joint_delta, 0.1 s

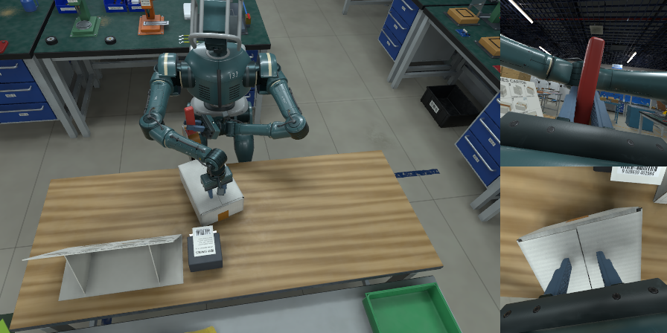R joints 89 8 -84 63 86 -95 -147, 547 -24 117, 0 -1 -100, 37 -93 1, 44. L joints 84 18 -118 128 -68 -64 -51, 309 -130 258, 31 -84 45, -93 -36 -4, 22. Torso joints 333. Base. Camera 1234 -10 1167, -61 10 -79, 9 99 5

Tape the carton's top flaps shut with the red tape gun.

R494497495495498503498501 L509504499498500503507478
